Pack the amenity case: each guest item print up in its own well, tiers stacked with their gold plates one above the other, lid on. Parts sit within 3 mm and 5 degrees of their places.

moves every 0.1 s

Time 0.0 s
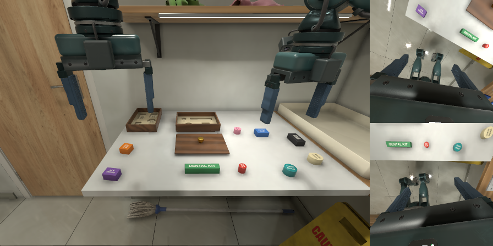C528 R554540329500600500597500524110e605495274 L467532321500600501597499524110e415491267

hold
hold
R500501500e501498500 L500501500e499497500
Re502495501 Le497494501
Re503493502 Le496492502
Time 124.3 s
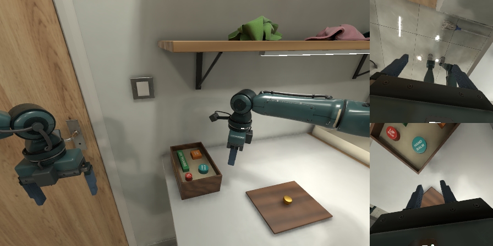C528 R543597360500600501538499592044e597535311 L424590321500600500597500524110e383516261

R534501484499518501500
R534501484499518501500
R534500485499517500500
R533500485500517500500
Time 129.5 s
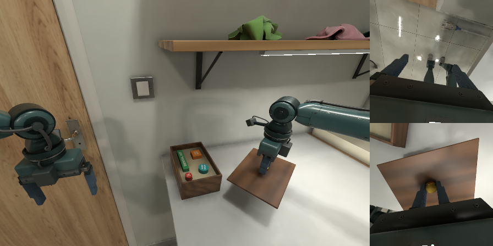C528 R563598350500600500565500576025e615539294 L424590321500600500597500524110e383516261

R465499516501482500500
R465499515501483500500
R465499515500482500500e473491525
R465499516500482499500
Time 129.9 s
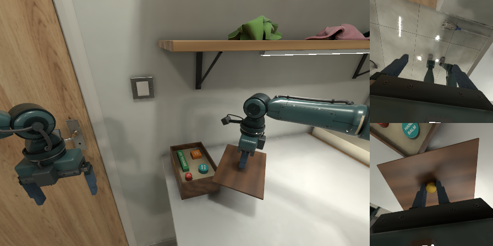C528 R548598357500600499542501591025e604537305 L424590321500600500597500524110e383516261

R465499516501483499500
R465499515501482500500
R465499515500482500500
R465499516500483500500
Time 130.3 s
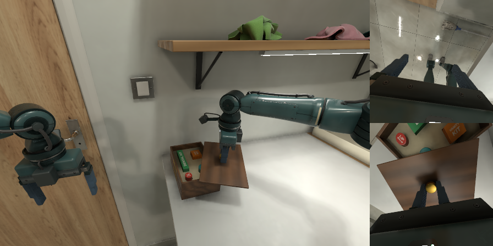C528 R533598364500600499516501599025e591536315 L424590321500600500597500524110e383516261

R465499516501483500500
R466499516501482500500
R466499515501482500500
R465500515501483499500e463501511
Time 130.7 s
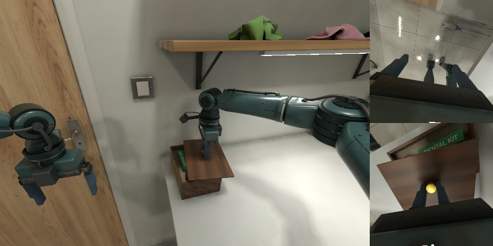C528 R518598371500600500489500599025e576537321 L424590321500600500597500524110e383516261

R467501515501484499500e462499509
R475503511500489500500
R486504507500495500500
R494503503
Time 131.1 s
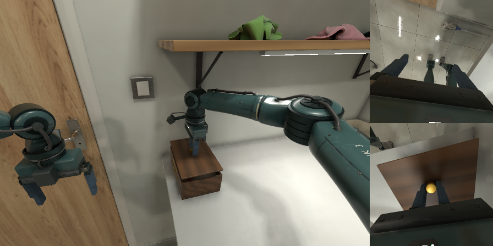C528 R508600375500600500475501597025e562538324 L424590321500600500597500524110e383516261

R498501501
hold
hold
R501499499498500503500
R501498499496500505500
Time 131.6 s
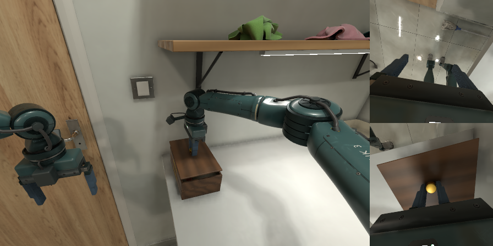C528 R508600375499600499475501597025e562538324 L424590321500600500597500524110e383516261

R501498499495500505500
R500499499495500504500
R500503499
R500507499
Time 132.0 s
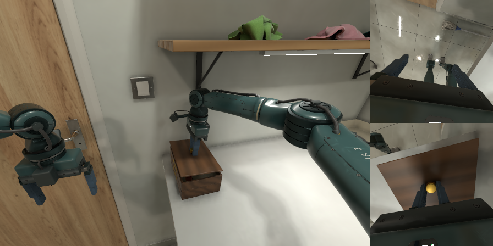C528 R508601375493599492475506597025e563540325 L424590321500600500597500524110e383516261

R500508499
R501507500
R502504503
R503501506
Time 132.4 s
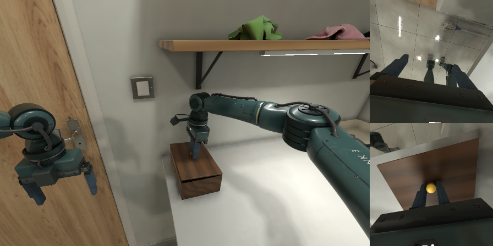C528 R509604375493599492475506597025e563542325 L424590321500600500597500524110e383516261

R503500506
R503500504501500499500
R502502503503500497500
R502504502504500497500
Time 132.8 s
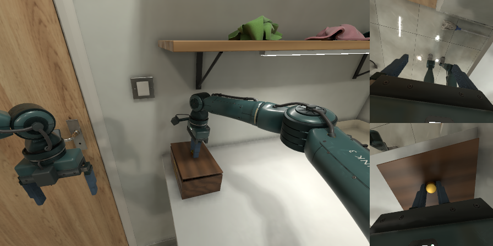C528 R509605377495600494475505597025e562542325 L424590321500600500597500524110e383516261

R500504500503500498500
R500503499502500498500
R500502499
R500501499501500499500
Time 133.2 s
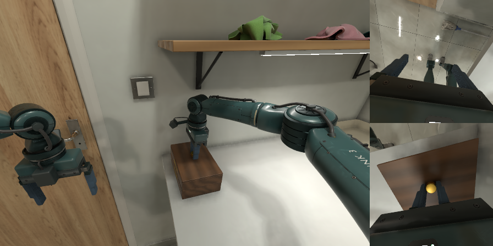C528 R509606377497600497475502597025e562542325 L424590321500600500597500524110e383516261

hold
hold
R500500501500500500510
R500500501500500500509
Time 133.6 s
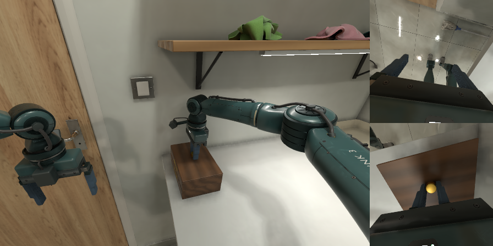C528 R509606377498600497475502597025e562542325 L424590321500600500597500524110e383516261

hold
hold
R501498499
R501488497
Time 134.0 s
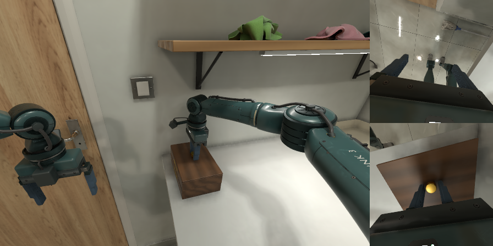C528 R509606377498600497475502597034e562542325 L424590321500600500597500524110e383516261

R502476493
R504473479e521482494
R507477463e532482491
R510487454501500500500e536485489
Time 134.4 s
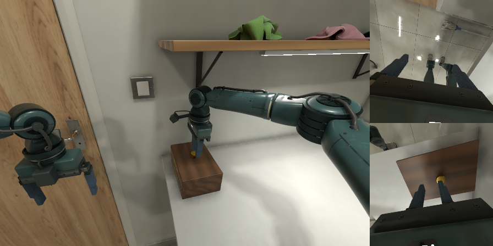C528 R511596368498600498475502597034e571535323 L424590321500600500597500524110e383516261

R511496450501500499500
R511500448
R510501451500500499500
R508501462
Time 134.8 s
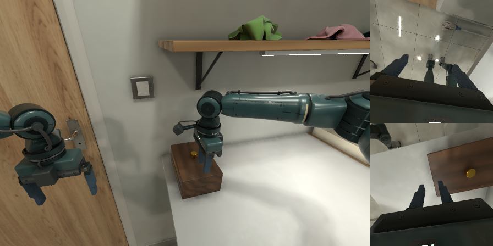C528 R516594346499600500475500597034e585533317 L424590321500600500597500524110e383516261

R506501475500500500500
R503501487
hold
hold
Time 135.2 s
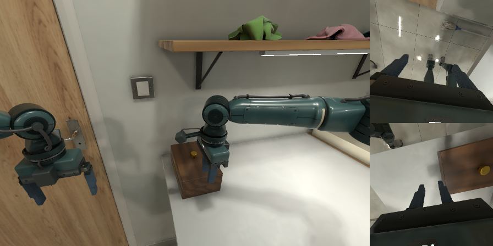C528 R518595339499600501475499597034e588533316 L424590321500600500597500524110e383516261

hold
hold
hold
hold
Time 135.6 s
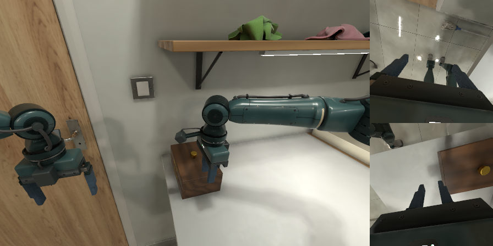C528 R518595340500600500475500597034e588533316 L424590321500600500597500524110e383516261

hold
hold
hold
hold
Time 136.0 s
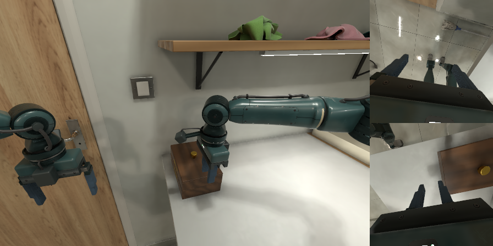C528 R518595340500600500475500597034e588533316 L424590321500600500597500524110e383516261

done
